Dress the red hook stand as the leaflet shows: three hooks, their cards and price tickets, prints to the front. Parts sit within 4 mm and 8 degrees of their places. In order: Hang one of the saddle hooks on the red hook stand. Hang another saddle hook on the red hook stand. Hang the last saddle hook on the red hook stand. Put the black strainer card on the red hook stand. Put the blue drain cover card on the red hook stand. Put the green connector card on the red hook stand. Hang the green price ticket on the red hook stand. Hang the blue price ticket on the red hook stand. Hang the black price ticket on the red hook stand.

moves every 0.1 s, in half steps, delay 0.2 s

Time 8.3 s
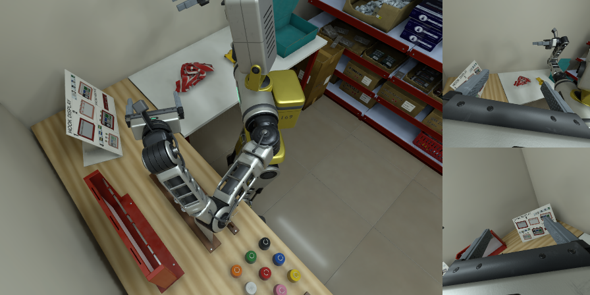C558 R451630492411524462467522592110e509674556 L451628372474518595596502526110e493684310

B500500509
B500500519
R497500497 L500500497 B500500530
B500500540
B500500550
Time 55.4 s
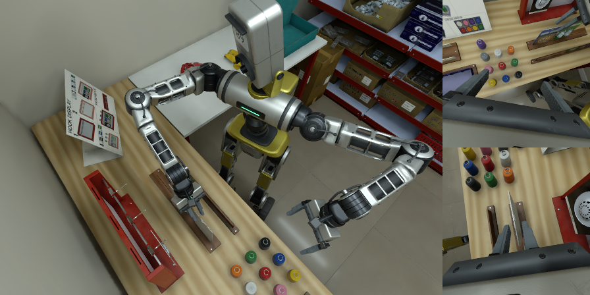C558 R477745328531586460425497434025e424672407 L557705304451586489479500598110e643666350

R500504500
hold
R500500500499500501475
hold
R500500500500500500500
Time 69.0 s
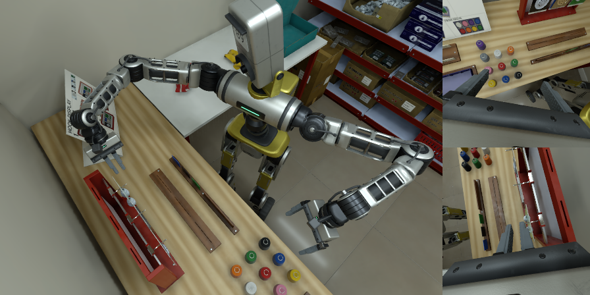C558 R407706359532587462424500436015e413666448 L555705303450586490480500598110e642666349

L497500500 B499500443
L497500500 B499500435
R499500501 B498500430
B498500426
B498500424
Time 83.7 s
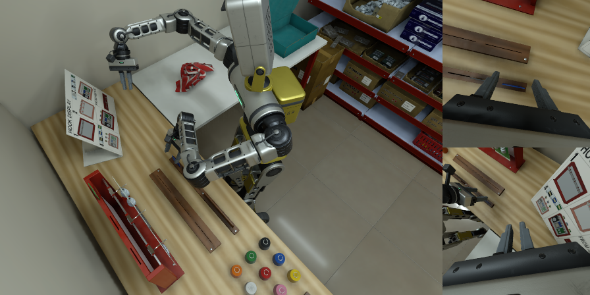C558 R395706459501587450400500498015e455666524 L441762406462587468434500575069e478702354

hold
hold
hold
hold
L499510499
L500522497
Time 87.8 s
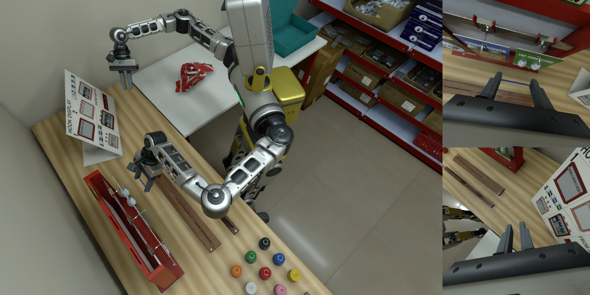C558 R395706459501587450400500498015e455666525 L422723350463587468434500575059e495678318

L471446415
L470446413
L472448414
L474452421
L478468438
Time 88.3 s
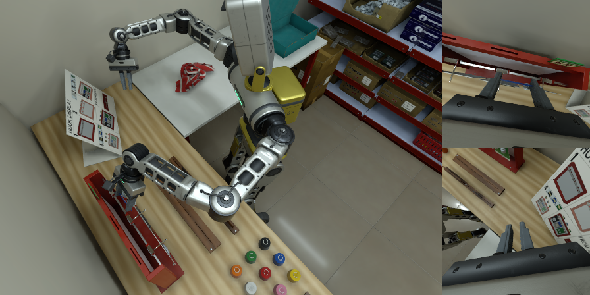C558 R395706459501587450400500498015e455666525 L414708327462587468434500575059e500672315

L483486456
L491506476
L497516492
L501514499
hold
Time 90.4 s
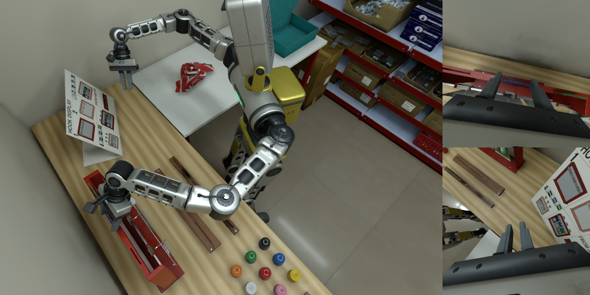C558 R395706459501587450400500498015e455666524 L409705312462587467434500575059e499671315

hold
L500506500
L500504500
L499504499
L497504497
L496504496
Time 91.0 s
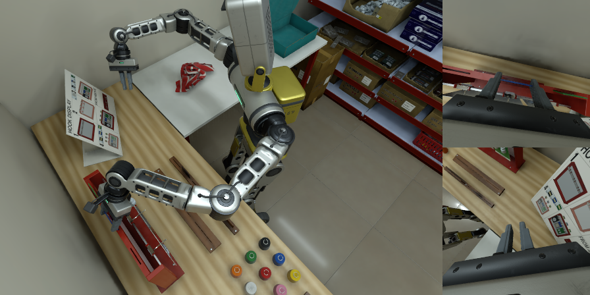C558 R395706459501587450400500498015e455666525 L409705312462586467434500575059e499671315

hold
hold
L501504501
L504504504
L506504505
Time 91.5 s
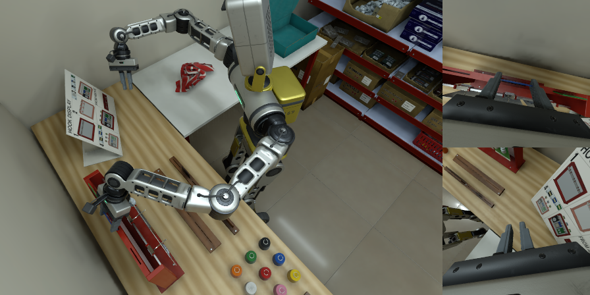C558 R395706459501587450400500498015e455666525 L408705311462587467434500575059e499671316

L507504504
hold
L500500500
L499500499
L496502499
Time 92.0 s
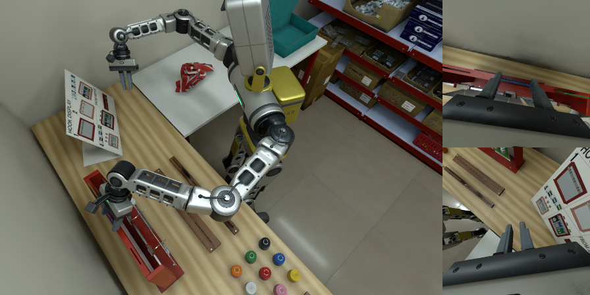C558 R395706459501587450400500498015e455666524 L409705312462586467434500575059e500671315

L497504500
L500504500
hold
hold
hold
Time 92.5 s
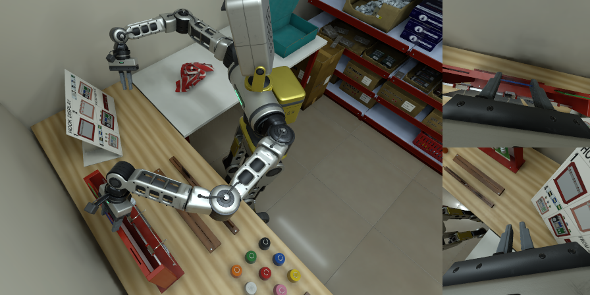C558 R395706459501587450400500498015e455666524 L409706312462587467434500575059e499672315

L499504499
L500510500
L500514500
L499514499500500500513
hold
hold
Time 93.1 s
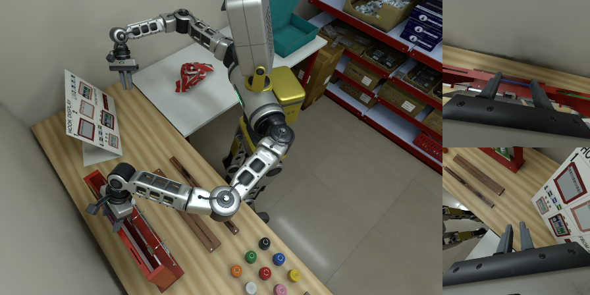C558 R395706459501587450400500498015e455666525 L409708312462587467434500575061e499672315

L501500501
L501498501
L501488501
L501474501
L503456503
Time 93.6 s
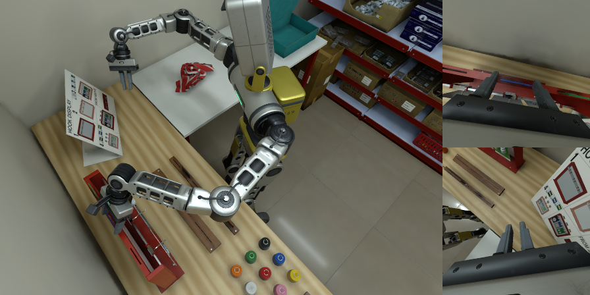C558 R395706459501587450400500498015e455666525 L409708312462587467434500575072e499673315

L504446504e502468504
L509464514
L516492527
L525524544
L532546558
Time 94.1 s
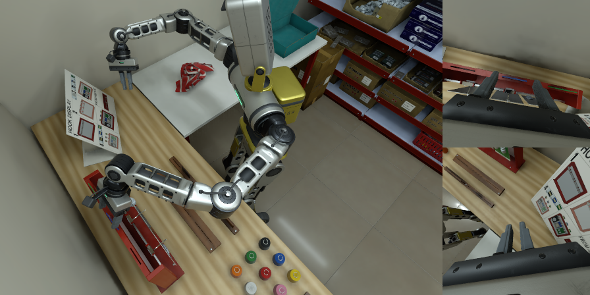C558 R395706459501587450400500498015e455666524 L411698314462587467434500575072e500667315

L538558568
L541562571
L541562571
L541562571
L541562574
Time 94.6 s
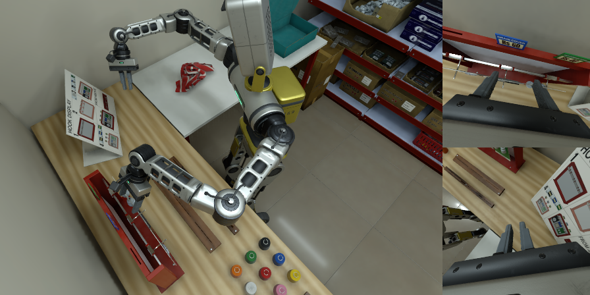C558 R395706459501587450400500498015e455666524 L420712331462586467434500575072e503672312

L540562575501500499497
L540560573
L540562573
L540562573
L540560573
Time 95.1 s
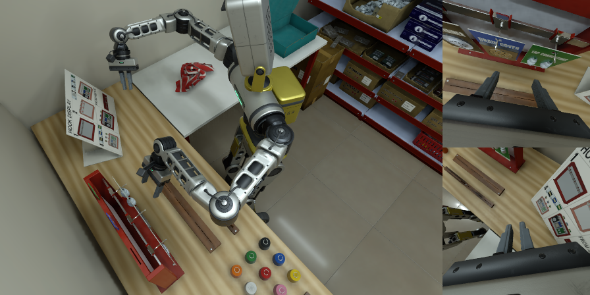C558 R395706459501587450400500498015e455666524 L432728351462587468434500575069e500679314

L540560573
L543562572
L543562572e469538542
L541562571e466536550
L540560573
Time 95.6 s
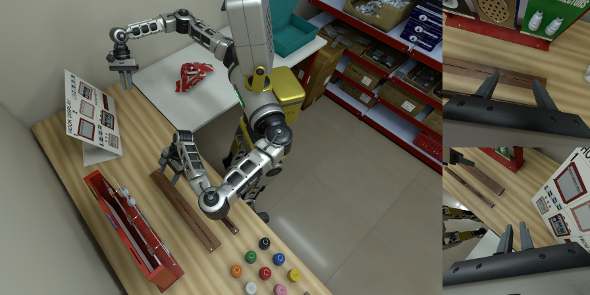C558 R395706459501587450400500498015e455666524 L443745371462587468434500575069e493689321

L538560571
L535558563e478540552
L529554549e477518547
L517542529e485508532
L505528510
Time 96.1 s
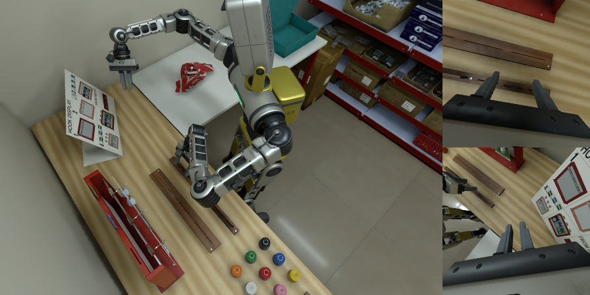C558 R395706459501587450400500498015e455666524 L454762389462587468434500575069e486700335

L501514501500502500500
hold
hold
hold
hold
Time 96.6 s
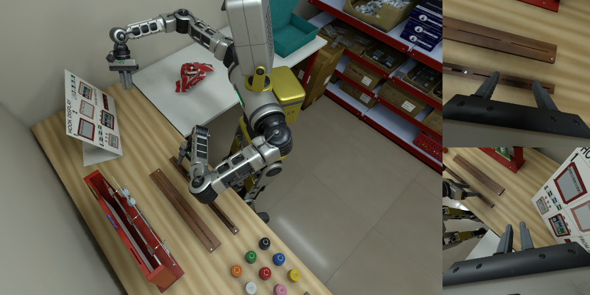C558 R395706459501587450400500498015e455666524 L455767391462587468435500576069e484702340

L500510500
L500522500
L500532500
L500536500
L500532500
L500524500499500501500
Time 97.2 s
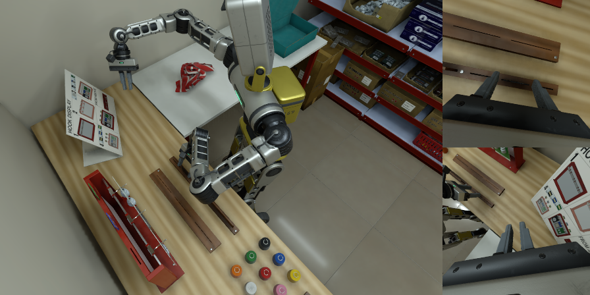C558 R395706459501587450400500498015e455666525 L455772391462587468435500576069e484704340

L501514501
hold
hold
L500498500500500500486
hold
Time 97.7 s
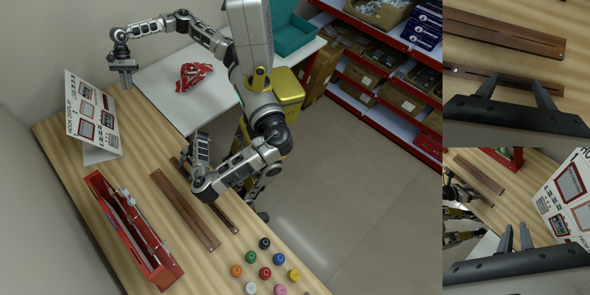C558 R395706459501587450400500498015e455666525 L455776392462586467435500576069e485707341

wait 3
L500500500500500500495
hold
hold
L500490500
L499476499
L498462490
L496452478
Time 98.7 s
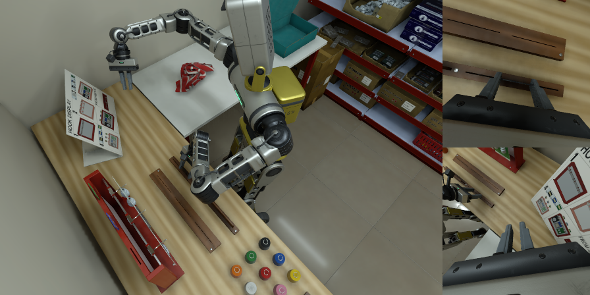C558 R395706459501587450400500498015e455666525 L455775392462586467435500576059e485707341

L489442453
L484436430e522444436
L482432418e532438430
L482432415e542442431
L481432416e548446436
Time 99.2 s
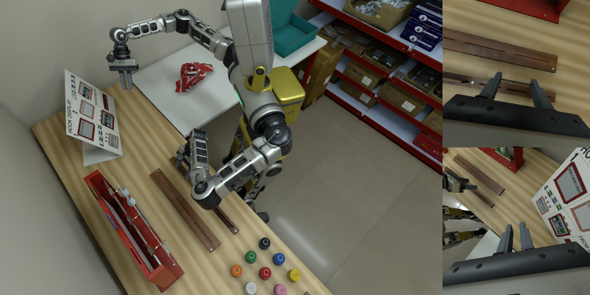C558 R395706459501587450400500498015e455666525 L453761382462586467435500576059e487697331

L482432415
L482434415
L480436413
L479436412
L480436411
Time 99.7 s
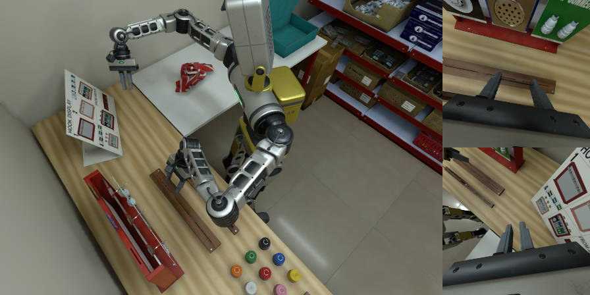C558 R395706459501587450400500498015e455666525 L448743359462586467435500576059e501683313

L480440411
L480440411500498500500
L480442408e544474483
L480442408
L480444408
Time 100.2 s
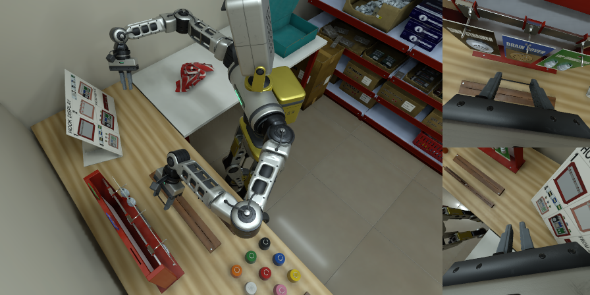C558 R395706459501587450400500498015e455666525 L442724332462586467434500575059e519673303

L480446408
L479446406
L480446405
L479448406
L480452411
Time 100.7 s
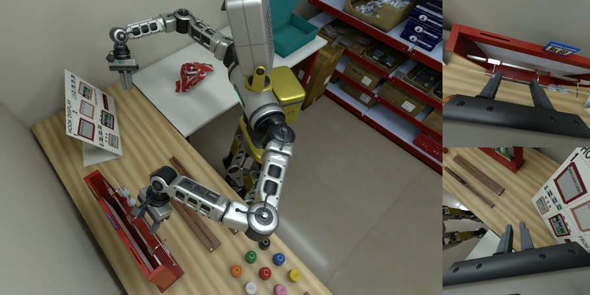C558 R395706459501587450400500498015e455666525 L436711309462587467434500575059e524670302

L484466427
L490484448
L493502472
L495516490
L499514499
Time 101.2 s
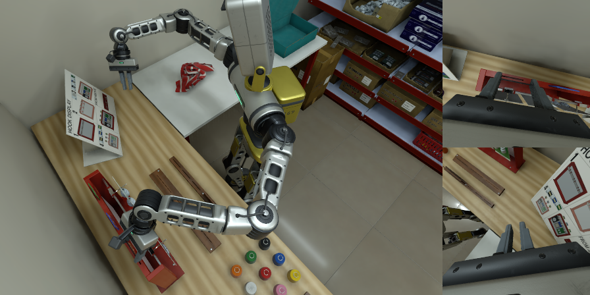C558 R395706459501587450400500498015e455666525 L432700288462587467434500575059e523668303

hold
L501502501
L501502501501500499500
hold
hold
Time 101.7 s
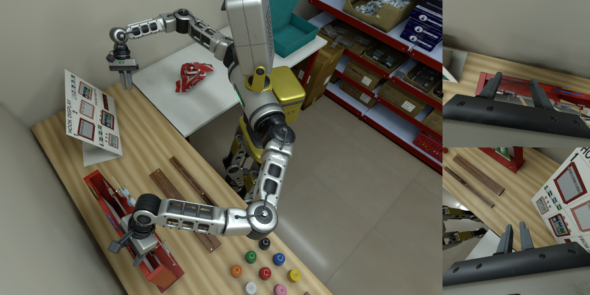C558 R395706459501587450400500498015e455666525 L431703287462586467434500575059e523669302

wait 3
L499500499
L499502499
L500506500
L501508499
L501508499
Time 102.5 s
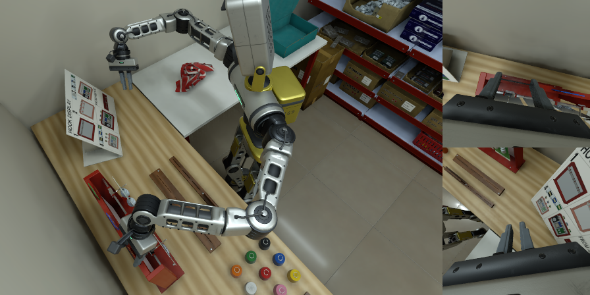C558 R395706459501587450400500498015e455666525 L431703286463587467434500575059e523669303

L500508500
L500508500
L500508500
hold
hold
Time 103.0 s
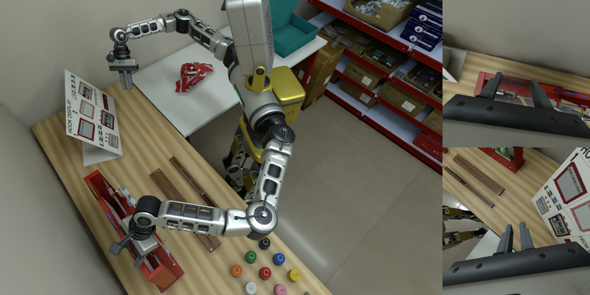C558 R395706459501587450400500498015e455666525 L431705286463587467434500575059e523670302

hold
L500506500
L500510500e503496500
L500514500
L500510500500502500513
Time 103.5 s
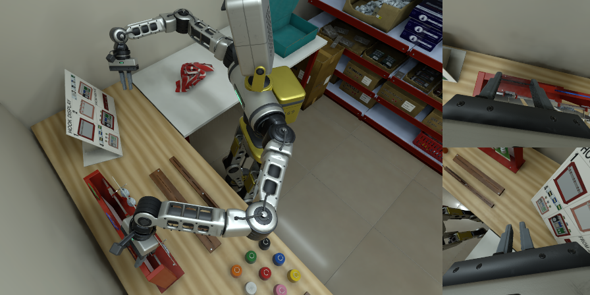C558 R395706459501587450400500498015e455666525 L431707286463587467434500575059e523670302

L501508499
L500502500500500500500
L500500500
L500498500
L500488500
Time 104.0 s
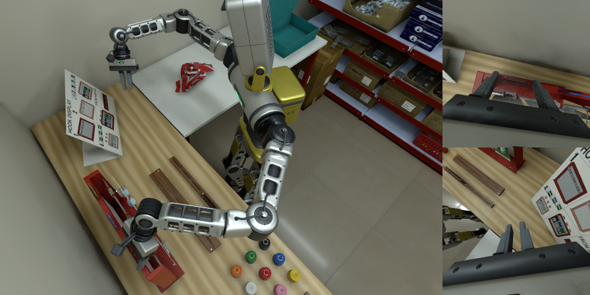C558 R395706459501587450400500498015e455666525 L431708286463587467434500576072e524670302

L501472501
L504452504
L509440508
L524446521
L541464539
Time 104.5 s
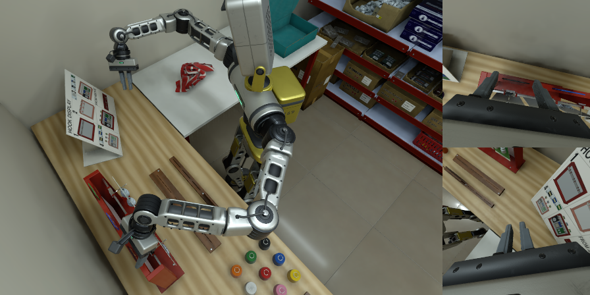C558 R395706459501587450400500498015e455666524 L432701287462587467434500576072e523668302

L558476552
L570478562
L572482564
L567484557
L549488541
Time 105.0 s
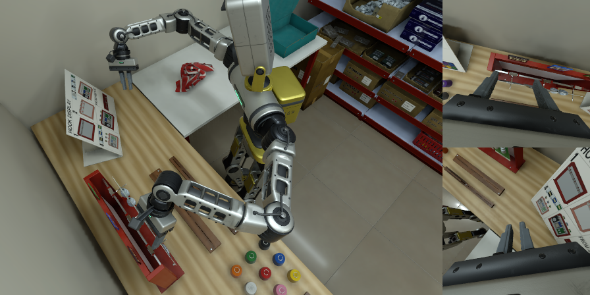C558 R395706459501587450400500498015e455666524 L448691301462586467435500576072e535667300

L530494526
L512498513
hold
hold
L500500500
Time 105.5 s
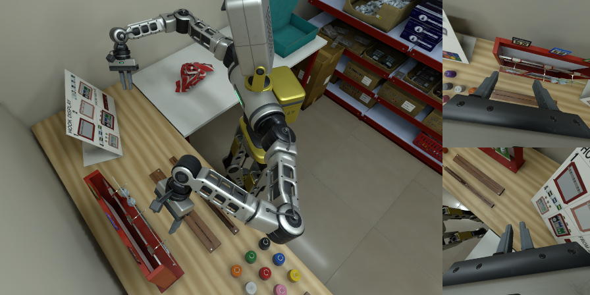C558 R395706459501587450400500498015e455666524 L456689307462587467434500575072e539667299

hold
hold
hold
hold
hold
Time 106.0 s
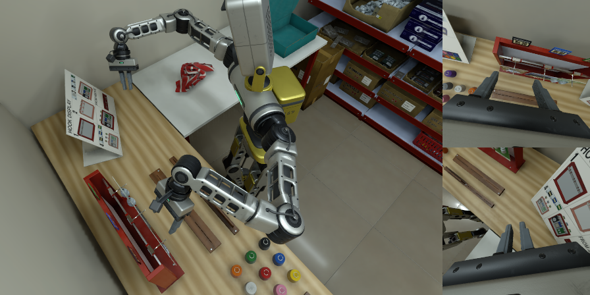C558 R395706459501587450400500498015e455666524 L456689307463587467434500576072e539667300

hold
hold
hold
hold
hold
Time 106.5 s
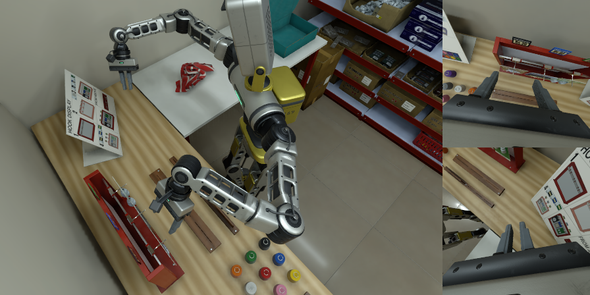C558 R395706459501587450400500498015e455666525 L456689307463587467434500576072e539667299

done
